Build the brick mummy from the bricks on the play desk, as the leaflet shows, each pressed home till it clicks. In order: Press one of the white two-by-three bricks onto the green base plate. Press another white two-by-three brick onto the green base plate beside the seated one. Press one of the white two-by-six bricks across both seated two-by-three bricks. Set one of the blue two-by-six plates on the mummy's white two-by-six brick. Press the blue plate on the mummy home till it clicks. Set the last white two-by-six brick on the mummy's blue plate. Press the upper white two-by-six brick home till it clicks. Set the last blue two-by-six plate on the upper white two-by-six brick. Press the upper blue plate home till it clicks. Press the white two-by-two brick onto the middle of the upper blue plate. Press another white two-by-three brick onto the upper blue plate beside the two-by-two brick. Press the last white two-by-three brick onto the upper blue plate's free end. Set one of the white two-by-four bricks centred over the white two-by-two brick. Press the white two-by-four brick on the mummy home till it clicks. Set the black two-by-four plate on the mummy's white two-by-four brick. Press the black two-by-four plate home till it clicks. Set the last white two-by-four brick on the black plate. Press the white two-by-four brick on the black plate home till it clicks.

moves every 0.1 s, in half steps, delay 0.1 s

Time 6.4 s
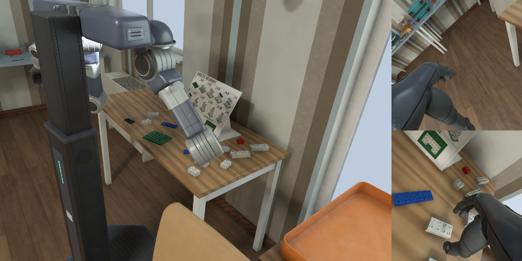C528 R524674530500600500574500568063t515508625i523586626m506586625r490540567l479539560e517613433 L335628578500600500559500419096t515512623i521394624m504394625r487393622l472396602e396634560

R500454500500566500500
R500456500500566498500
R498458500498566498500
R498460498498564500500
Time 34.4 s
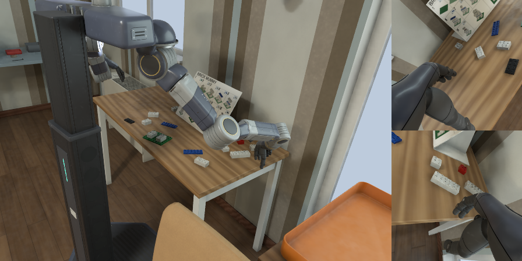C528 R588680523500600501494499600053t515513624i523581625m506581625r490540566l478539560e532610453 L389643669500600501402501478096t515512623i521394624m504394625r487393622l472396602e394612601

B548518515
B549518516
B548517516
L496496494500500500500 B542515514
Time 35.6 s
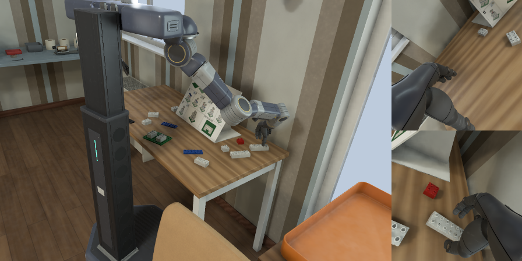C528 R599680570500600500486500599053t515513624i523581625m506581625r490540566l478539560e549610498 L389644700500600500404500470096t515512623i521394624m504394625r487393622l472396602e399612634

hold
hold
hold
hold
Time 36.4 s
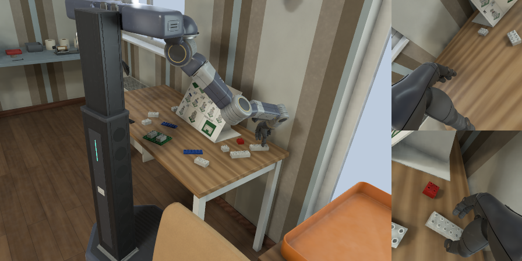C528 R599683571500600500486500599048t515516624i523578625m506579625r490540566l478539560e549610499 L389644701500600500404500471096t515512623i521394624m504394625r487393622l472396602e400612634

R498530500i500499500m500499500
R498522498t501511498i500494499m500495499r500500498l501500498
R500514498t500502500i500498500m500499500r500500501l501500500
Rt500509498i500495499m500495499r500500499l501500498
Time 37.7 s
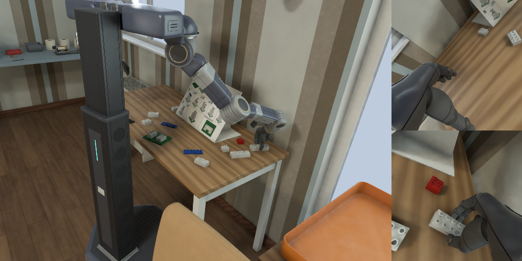C528 R599690572500600500486500599028t514524625i524567627m506568626r490540566l479539560e549612503 L389644701500600500404500471096t515512623i521394624m504394625r487393622l472396602e400612634

Rt501510497i499494498m500497498r500500499l500500499
Rt502519494i499490497m499493496r500500497l500500497
Rt503525492i498487496m499490495l501500497
Rt503523493r500500497
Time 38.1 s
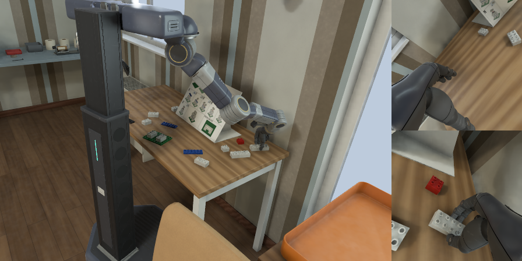C528 R599690572500600500486500599027t515525624i524567626m506567625r490540564l479539558e549612503 L390644701500600500404500471096t515512623i521394624m504394625r487393622l472396602e400612634

Rt503524493i498486496m500489496r500500497l501501497
hold
Rr500500497
Rr500500497l500500498
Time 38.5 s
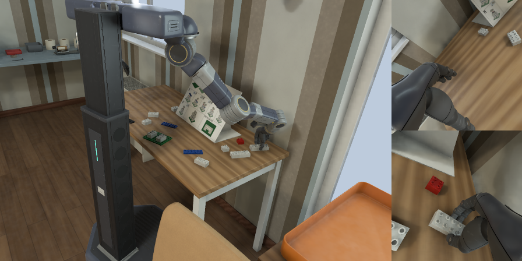C528 R599690572500600500486500599026t515525624i524566626m506567625r490540561l479540555e549612503 L389644701500600500404500471096t515512623i521394624m504394625r487393622l472396602e400612634

hold
R500484498r500501498l500500498
R500458498500502500500
R498426498e506482464
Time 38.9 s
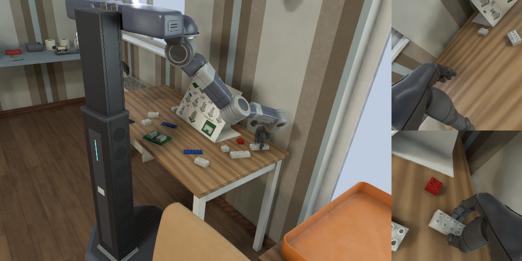C528 R599687572500600500487500599026t515525624i524566626m507567625r491540558l479540553e549612503 L390644701500600500404500471096t515512623i521394624m504394625r487393622l472396602e400612634

R498398498500506500500r499501499l500501499e509474454
R500380498500508500500e511468455
R498376498500510500500e514464461
R490376499500510502500r500501499l500501499e514462465
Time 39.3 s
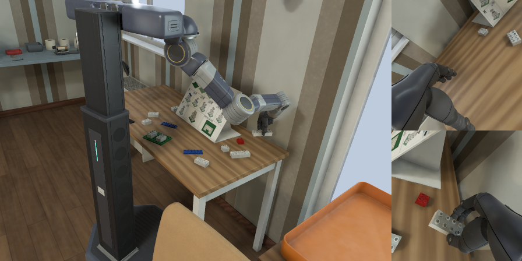C528 R599665572501600500491500600026t515525624i524566626m507567625r490541557l478541552e550607493 L389644701500600500404500471096t515512623i521394624m504394625r487393622l472396602e400612634

R478378503500510502500e512462469
R457388507500512500500e504470468
R431404512500514500500e496480468
R405426516500514502500e492490471
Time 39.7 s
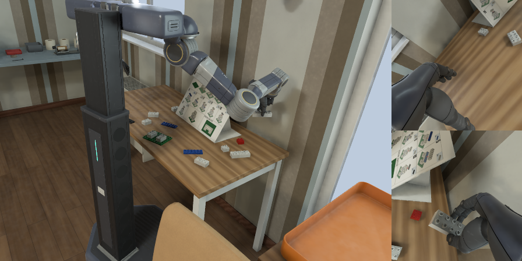C528 R592639573501600500500500600026t515525624i524566626m507567625r490542556l478542551e552599485 L390644701500600500404500471096t515512623i521394624m504394625r487393622l472396602e400612634

R389448521502512502500e487500477
R380470523502512500500
R378486523500514500500
R376496527500516502500
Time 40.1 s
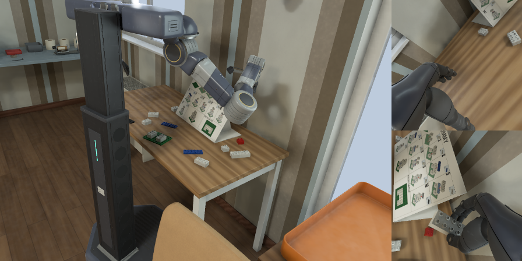C528 R568630578501600500510500599026t515525624i524566626m507567625r490542556l478542551e549599480 L389644701500600500404500471096t515512623i521394624m504394625r487393622l472396602e400612634

R376504531500516502500
R380512533500514502500
R383520539500514502500e500536558
R387526543500514502500e499540576
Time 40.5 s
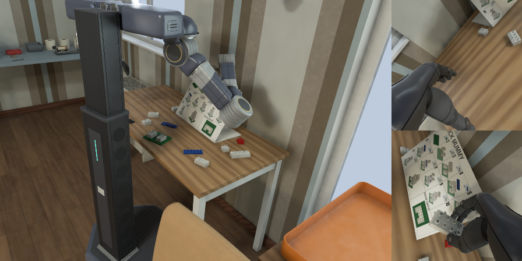C528 R542631585500600500521500598026t515525624i524566626m507567625r490542556l478542551e547606485 L389644701500600500404500471096t515512623i521394624m504394625r487393622l472396602e400612634

R391532547502514500500e493546590
R395538554502516500500e482550599
R398542556500516500500e470548604
R404548560500514500500e460542602
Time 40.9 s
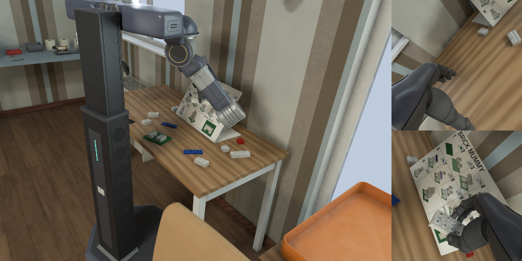C528 R518639596500600500532500595026t515525624i524566626m507567625r490542556l478542551e545616504 L389644701500600500404500471096t515512623i521394624m504394625r487393622l472396602e400612634

R406552562502514500500e454536597
R410556565502512500500e450526593
R414558567502512500500e450516591
R416558567502512500500e451506589
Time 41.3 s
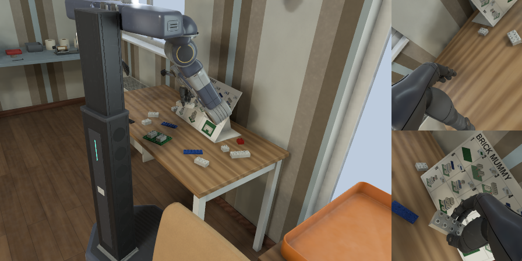C528 R497651610500600499541501591026t515525624i524566626m507567625r490542556l478542551e535624525 L389644701500600500404500471096t515512623i521394624m504394625r487393622l472396602e400612634

R416558567502510500500e450496591
R422554561502508500500e453490585
R432546556502508500500e457486576
R447536545
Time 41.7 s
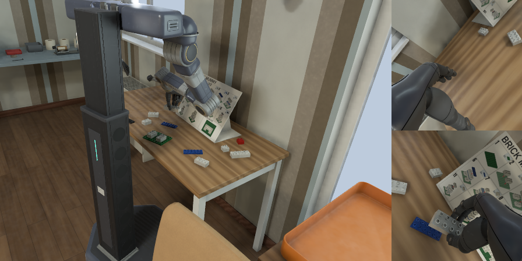C528 R480664624501600499548500588026t515525624i524566626m507567625r490542556l478542551e524624544 L389644701500600500404500471096t515512623i521394624m504394625r487393622l472396602e400612634

R462526534502504502500
R477516519
hold
hold
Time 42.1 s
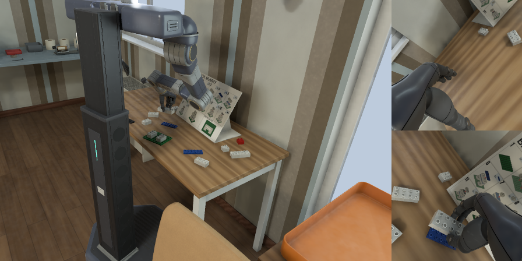C528 R472669631500600499551500586026t515525624i524566626m507567625r490542556l478542551e517621554 L389644701500600500404500471096t515512623i521394624m504394625r487393622l472396602e400612634

R502498498
hold
B497499499
B487495496
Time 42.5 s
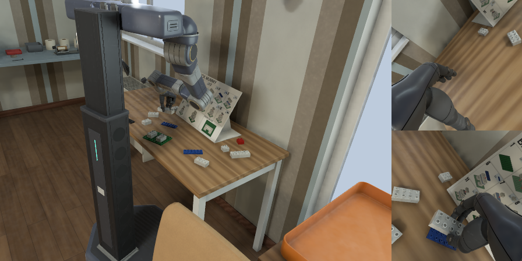C528 R472669631500600500551500586026t515525624i524566626m507567625r490542556l478542551e517621554 L389644701500600500404500471096t515512623i521394624m504394625r487393622l472396602e400612634

Rt502525492m499490497r500501500 B472491491
B459486486
B450483483
B445482482
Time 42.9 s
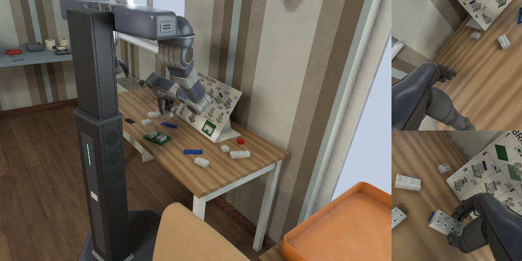C528 R470669617500600499553501585026t514526624i524566626m506567625r490543556l478542551e514622541 L390644690500600500404500474096t515512623i521394624m504394625r487393622l472396602e398612625

B446483482
B451484484
B460486487
B473491491
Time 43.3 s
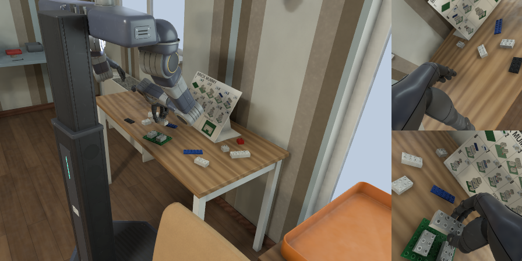C528 R466669592500600500558500582026t514526624i524566626m506567625r490543556l478542551e506621515 L389644669500600500402500479096t515512623i521394624m504394625r487393622l472396602e395612604

R502500500500500500500 B487496495
hold
hold
hold
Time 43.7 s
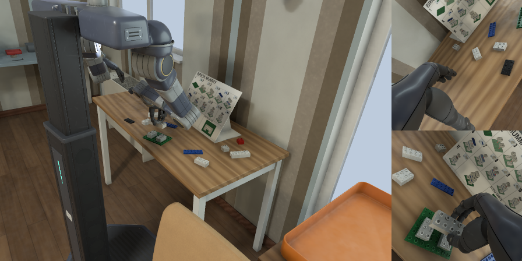C528 R465669587500600500559500581026t514526624i524566626m506567625r490543556l478542551e502621506 L389644665500600500402500480096t515512623i521394624m504394625r487393622l472396602e393612597

Rt504524492
hold
hold
hold
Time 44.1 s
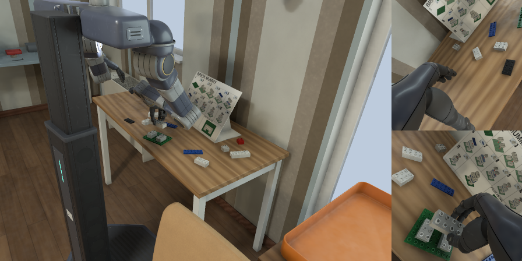C528 R465669587500600500559500581026t515526624i524566626m506567625r490543556l478542551e503621506 L389644665500600500402500480096t515512623i521394624m504394625r487393622l472396602e393612598

hold
hold
R502524498
R502548496
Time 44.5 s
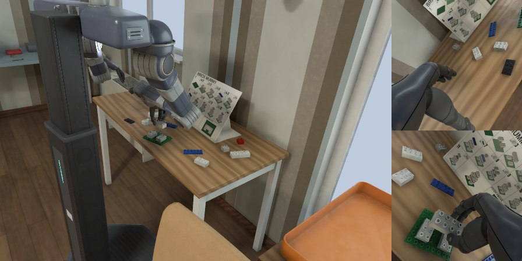C528 R465670587500600500559500581026t515526624i524566626m506567625r490543556l478542551e503621506 L389644665500600500402500480096t515512623i521394624m504394625r487393622l472396602e393612598

R500552496
R500544498
R500526498
hold
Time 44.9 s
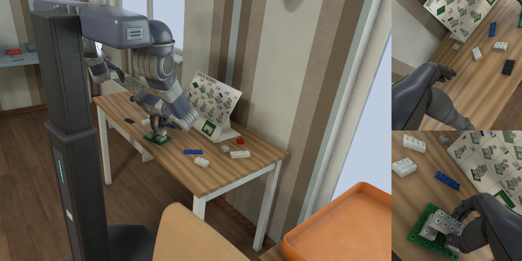C528 R465681587500600500559500581026t515526624i524566626m506567625r490543556l478542551e501623504 L389644665500600500402500480096t515512623i521394624m504394625r487393622l472396602e393612597

hold
hold
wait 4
R498500500502498498500
R496502500504496498500
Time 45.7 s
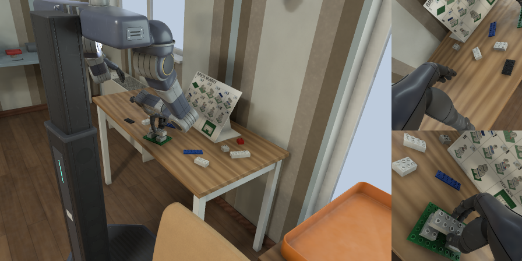C528 R465681587500600500559500581026t515526624i524566626m506567625r490543556l478542551e500623504 L389644665500600500402500480096t515512623i521394624m504394625r487393622l472396602e393612598

R496506500
R498508498
R500506498
R502502496
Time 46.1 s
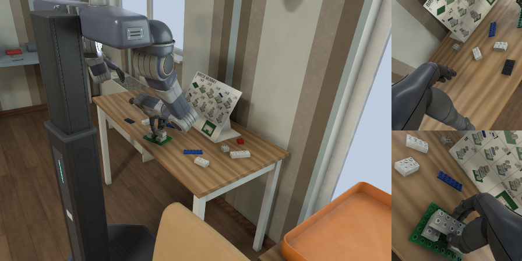C528 R465682587501600501557498582026t515526624i524566626m506567625r490543556l478542551e500624504 L389644665500600500402500480096t515512623i521394624m504394625r487393622l472396602e393612598

hold
hold
Rt502524493
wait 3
R502502498
hold
R500502496
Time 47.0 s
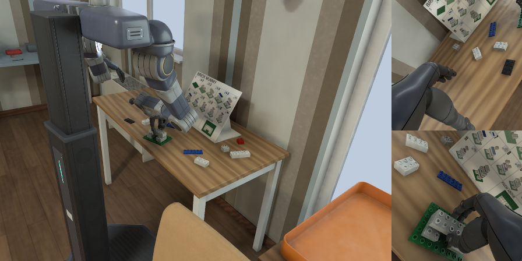C528 R465683587501600502557498582026t515526624i524566626m506567625r490543556l478542551e500624504 L389644665500600500402500480096t515512623i521394624m504394625r487393622l472396602e393612598

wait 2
R500508496t503533487i498482494m500485494
R500512494t503536485i498480493m500484493
R500518494
R500522494i497480493m499484493
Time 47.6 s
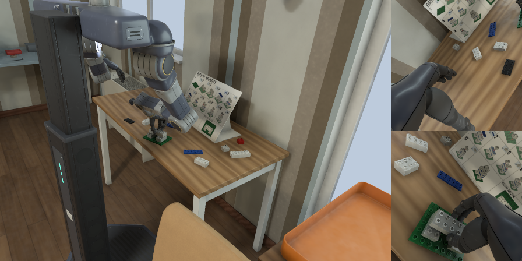C528 R465683587501600502557498582025t515526624i524566626m507567625r490543556l478542551e500624503 L389644665500600500402500480096t515512623i521394624m504394625r487393622l472396602e393612598

R500526492e500500502
R501528490t504536485i496480493m498484493
hold
R501526490
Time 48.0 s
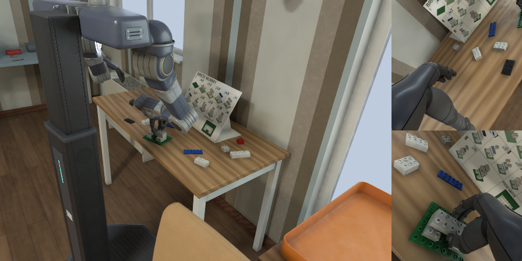C528 R465684587501600503557497582025t515526624i524566626m507567625r490543556l478542551e500624504 L389644665500600500402500480096t515512623i521394624m504394625r487393622l472396602e393612598

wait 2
R500518492t502519495i499489497m500491497
R500510494t500499500i500499500m500499500
R502504496t500498500i500501500m500501500
R500500496t500498500i500503500m500502500
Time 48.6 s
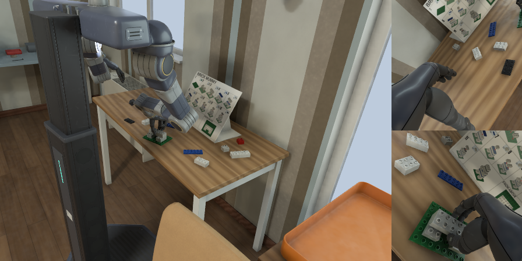C528 R465684587501600502557498582027t515525624i523567626m506567625r490543556l478542551e500624504 L389644665500600500402500480096t515512623i521394624m504394625r487393622l472396602e393612598

R500498496t500498500i500504500m500504500
Rt500496500i500506500m500505500r500499502l500499501
Rt500497500i500504499r500498504l501497503
Rm500501500r500499503l500499504
